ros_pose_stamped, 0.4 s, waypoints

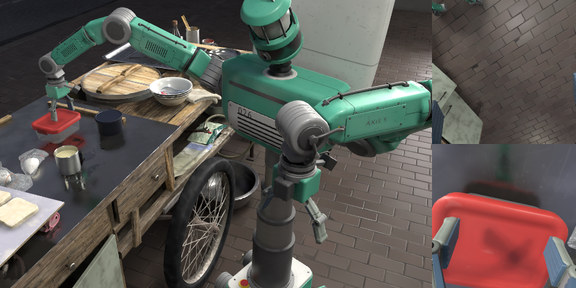R 367 -811 105, 0 0 -100, 94 34 0, 85. L 478 364 336, 0 0 -100, 0 100 0, 116. Base. Camera 1034 711 920, -60 -60 -53, -70 71 -1
right_pose: {position: {x: 0.3666, y: -0.8114, z: 0.1049}, orientation: {x: 0.576, y: 0.818, z: -0.001, w: 0.001}}
right_gripper: {position: 0.0849}
left_pose: {position: {x: 0.4776, y: 0.3643, z: 0.3361}, orientation: {x: 0.000, y: -1.000, z: 0.000, w: 0.001}}
left_gripper: {position: 0.1160}
base: {forward: 0.0000, left: 0.0000, turn_left: 0.000}

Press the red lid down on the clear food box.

right_pose: {position: {x: 0.3796, y: -0.8537, z: 0.0836}, orientation: {x: 0.576, y: 0.817, z: -0.001, w: 0.000}}
left_pose: {position: {x: 0.4780, y: 0.3630, z: 0.3362}, orientation: {x: 0.000, y: -1.000, z: 0.000, w: 0.001}}
base: {forward: -0.0001, left: -0.0001, turn_left: 0.000}
